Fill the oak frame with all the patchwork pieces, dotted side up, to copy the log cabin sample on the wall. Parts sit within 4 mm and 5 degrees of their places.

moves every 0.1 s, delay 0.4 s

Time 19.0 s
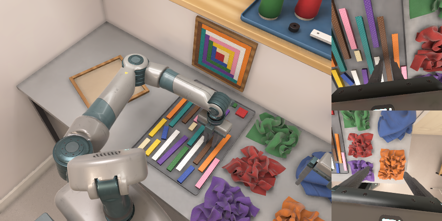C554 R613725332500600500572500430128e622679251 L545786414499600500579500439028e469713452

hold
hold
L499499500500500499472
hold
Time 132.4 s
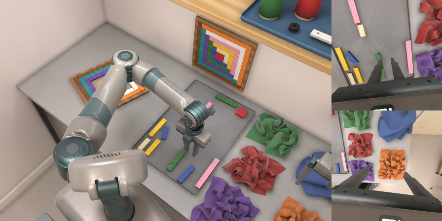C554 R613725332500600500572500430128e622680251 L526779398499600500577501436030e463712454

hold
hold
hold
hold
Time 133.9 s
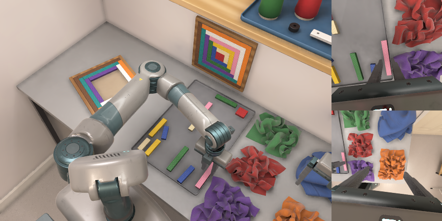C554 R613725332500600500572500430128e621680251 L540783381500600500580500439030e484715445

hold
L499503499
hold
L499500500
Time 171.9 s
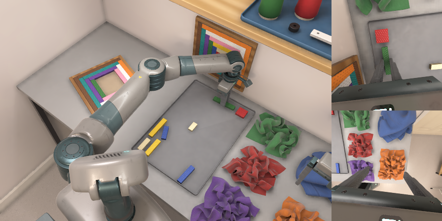C554 R613725332500600500572500430128e621680251 L566786469500600500443500418020e484712445

L429493521498483499500e431496523
L425496521498482499500e430498520
L424498522499482499500
L424498523499482499500
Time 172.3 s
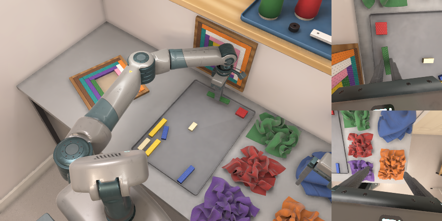C554 R613725332500600500572500430128e621680251 L559780471501600501449501414020e475708450

L423499523499483499500
L423499522499483499500
L423500522499483499500
L424499522499482499500e436496495
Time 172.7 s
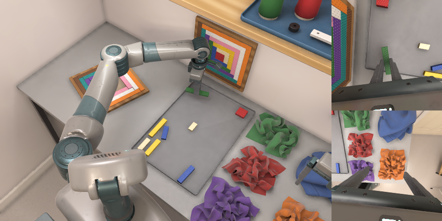C554 R613725332500600500572500430128e621680251 L532778479503600500470501405020e450707458

L424499523499482499500
L425499523500482499500
L425499522500483499500
L425499522500483499500
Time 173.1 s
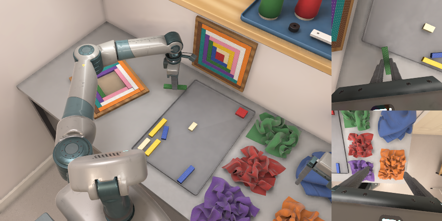C554 R613725333500600500572500430128e621680251 L506778487505600500490500401020e425707459

L424499522500483499500
L424499523500482499500
L424499523501482499500
L425499523501482499500
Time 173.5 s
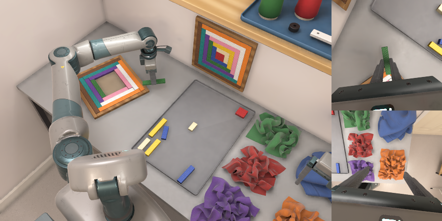C554 R613725333500600500572500430128e622680251 L484778494506600501508500400020e403706455

L425499523501483499500
L427501521501483499500
L432504520501484499500
L443508516501486499500
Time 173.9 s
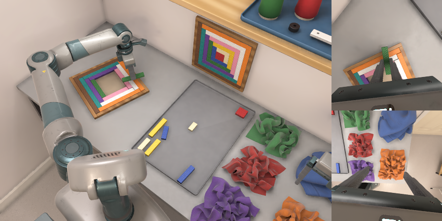C554 R613725333500600500572500430128e621680251 L458778502508600502528500404020e385705449

L457511512501490499500
L474510508501494500500
L487506503
hold
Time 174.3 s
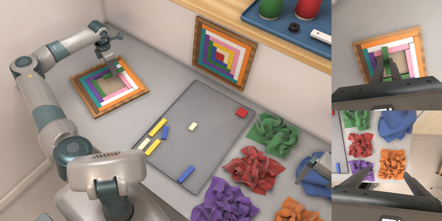C554 R613725333500600500572500430128e622680251 L431779511509599505549500413020e373704441

hold
hold
hold
hold
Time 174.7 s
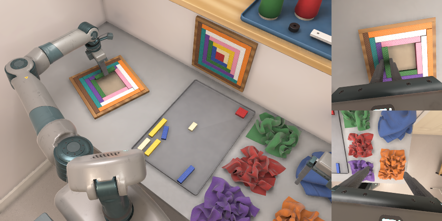C554 R613725333500600500572500430128e622680251 L422783513509599506555500416020e369704439

L501498498
L502498498
hold
L501498498
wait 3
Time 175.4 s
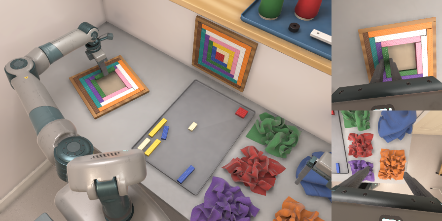C554 R613725333500600500572500430128e622680251 L422783513509599506555500417020e369704439

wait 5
L499506499500500499500
L499512498
L497512497
L497506497
L497501498500500501500
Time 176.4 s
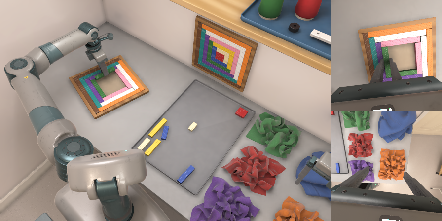C554 R613725333500600500572500430128e622680251 L422782513509599506555500417020e369704439

L499500498499500503500
L500502498496500507500e516500512
L500503499494500509500
L499502501495500508500
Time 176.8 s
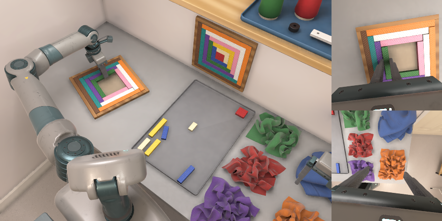C554 R613725333500600500572500430128e622680251 L421786513510599506555499417020e368705438

L499501502
hold
hold
hold
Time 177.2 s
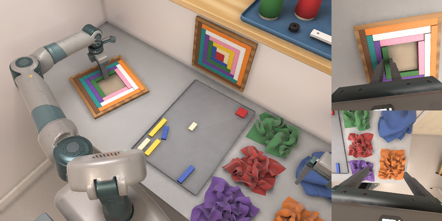C554 R613725333500600500572500430128e622680251 L421787513503600501555499416020e372705441

hold
hold
L500498499500500500510
L500498499500500500505
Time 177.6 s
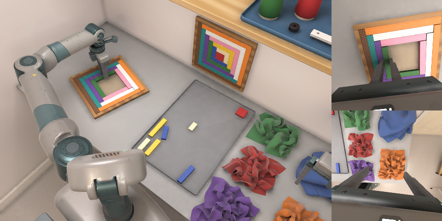C554 R613725333500600500572500430128e622680251 L421788513500600500555500416020e375705443

hold
hold
L500493499
L500484499
L503478495
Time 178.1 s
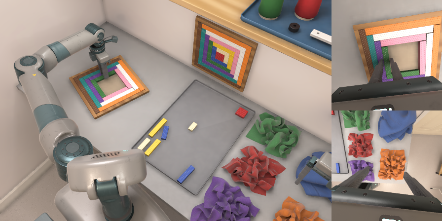C554 R613725333500600500572500430128e622680251 L421788513500600500555500416025e375705443

L509478488500498500500
L520483475500496500500
L532488460500494500500
L543491448500493500500
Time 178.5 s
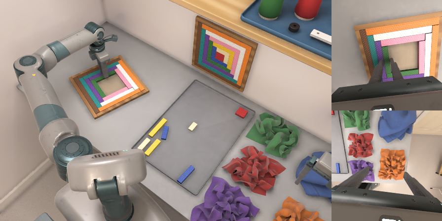C554 R613725333500600500572500430128e622680251 L421785513500600500555500416025e375705443

L549493440500493500500
L553495436500493499500
L554498434499493499500
L554499434499492499500
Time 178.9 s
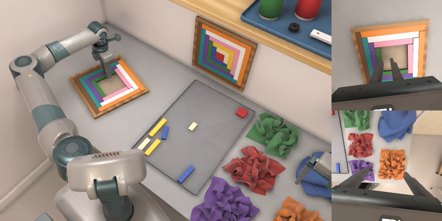C554 R613725333500600500572500430128e622680251 L428780505500600500559500419025e372704441

L554499434499492499500e522501514
L554499434499492500500
L554499434498493500500
L554499434498492500500
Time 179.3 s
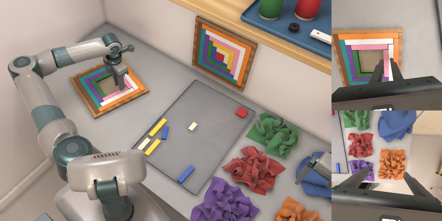C554 R613725333500600500572500430128e622680251 L446779484500600501565501424025e371704441

L554499434499492499500
L552501436499492499500e552505522
L548504440499493499500
L540507450499494500500
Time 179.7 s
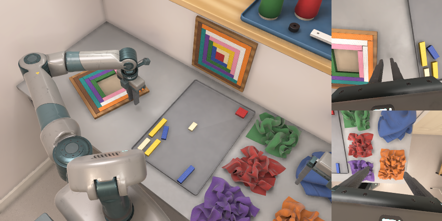C554 R613725333500600500572500430128e622680251 L464779463500600501572501431025e379705445

L530509462
L519508476499498500500
hold
hold
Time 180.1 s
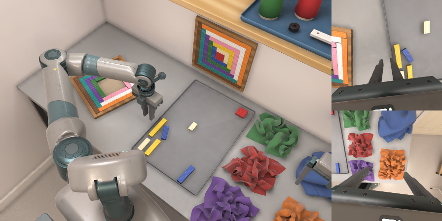C554 R613725333500600500572500430128e622680251 L481779442500600501578500438025e395707453

hold
hold
hold
hold
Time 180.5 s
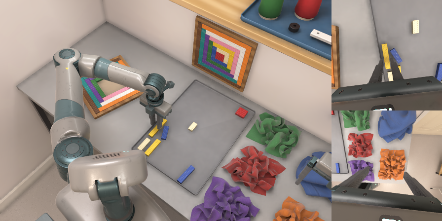C554 R613725333500600500572500430128e621680251 L488782434500600500580500440025e406709456

hold
L499500500
hold
hold
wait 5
